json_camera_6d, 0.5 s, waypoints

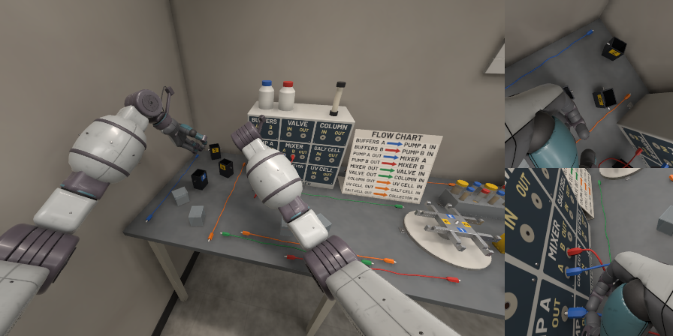R 66 -38 851, -9 6 99, 80 60 4, 0, tips 23 48 133, 28 67 135, 9 54 89. L -186 -87 743, 88 39 27, 42 -36 -83, 7, tips 24 -39 134, 26 -78 135, 8 -55 92. Base. Camera 1414, 0 -82 -58
{"right": {"position": [0.066, -0.038, 0.851], "rotation": [0.590, -0.801, 0.102, 0.802, 0.596, 0.038], "gripper": 0.000, "thumb": [0.023, 0.048, 0.133], "index": [0.028, 0.067, 0.135], "middle": [0.009, 0.054, 0.089]}, "left": {"position": [-0.186, -0.087, 0.743], "rotation": [0.222, -0.848, 0.481, 0.416, -0.364, -0.833], "gripper": 0.007, "thumb": [0.024, -0.039, 0.134], "index": [0.026, -0.078, 0.135], "middle": [0.008, -0.055, 0.092]}, "base": [0.000, 0.000, 0.000]}

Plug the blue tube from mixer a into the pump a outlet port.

{"right": {"position": [0.068, -0.041, 0.851], "rotation": [0.591, -0.800, 0.101, 0.801, 0.597, 0.038], "gripper": 0.000, "thumb": [0.025, 0.056, 0.129], "index": [0.029, 0.060, 0.131], "middle": [0.009, 0.054, 0.087]}, "left": {"position": [-0.185, -0.087, 0.743], "rotation": [0.222, -0.848, 0.482, 0.417, -0.364, -0.833], "gripper": 0.007, "thumb": [0.024, -0.038, 0.133], "index": [0.026, -0.078, 0.135], "middle": [0.009, -0.054, 0.092]}, "base": [0.000, 0.000, 0.000]}
